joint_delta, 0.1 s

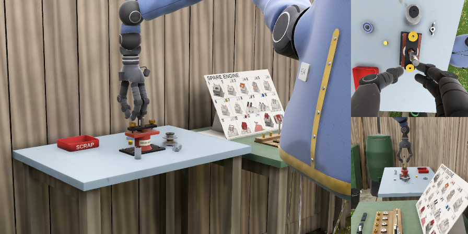R joints 18 113 -37 105 -67 18 -20, 435 -819 944, -1 3 -100, -46 89 3, 28, tips 0 -26 177, 15 24 178, -15 24 178. Torso joints 646. Base. Camera 773 1176 1322, -24 -95 -19, -97 24 1

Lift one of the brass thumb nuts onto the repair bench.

R519489485500497490627499t500500499i500500500m500501500 B500500500
